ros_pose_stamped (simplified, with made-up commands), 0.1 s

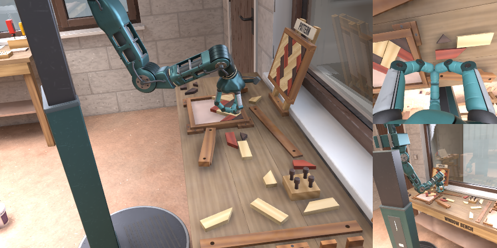R 442 -185 897, -1 -1 -100, -84 -54 1, 2, tips 0 -11 137, 8 5 137, -7 4 137. Base. Camera -99 -1170 1479, 30 82 -48, 92 -39 -10
pose: {position: {x: 0.4418, y: -0.1851, z: 0.8966}, orientation: {x: 0.878, y: -0.479, z: -0.001, w: 0.004}}
gripper: {position: 0.0025}
thumb: {thumb_x: 0.0000, thumb_y: -0.0113, thumb_z: 0.1366}
index: {index_x: 0.0078, index_y: 0.0045, index_z: 0.1368}
middle: {middle_x: -0.0071, middle_y: 0.0041, middle_z: 0.1372}
base: {forward: 0.0000, left: 0.0000, turn_left: 0.000}

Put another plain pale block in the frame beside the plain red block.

pose: {position: {x: 0.4421, y: -0.1879, z: 0.8975}, orientation: {x: 0.876, y: -0.483, z: -0.001, w: 0.004}}
gripper: {position: 0.0079}
thumb: {thumb_x: 0.0000, thumb_y: -0.0163, thumb_z: 0.1366}
index: {index_x: 0.0138, index_y: 0.0075, index_z: 0.1368}
middle: {middle_x: -0.0141, middle_y: 0.0081, middle_z: 0.1362}
base: {forward: 0.0002, left: 0.0000, turn_left: 0.001}
